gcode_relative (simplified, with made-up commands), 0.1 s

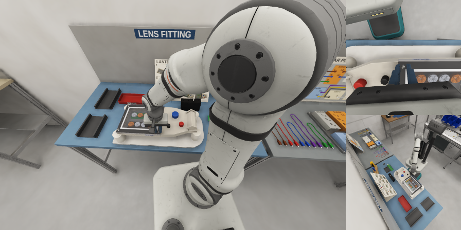R 337 172 101, 1 1 -100, 11 99 1, 16. Base. Head -8 51. Camera -1 139 641, 62 -9 -78, -14 -99 0

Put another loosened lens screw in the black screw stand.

G91 G1 X0.0 Y0.0 Z0.0 A0.0 B0.0 C0.0 S0.0
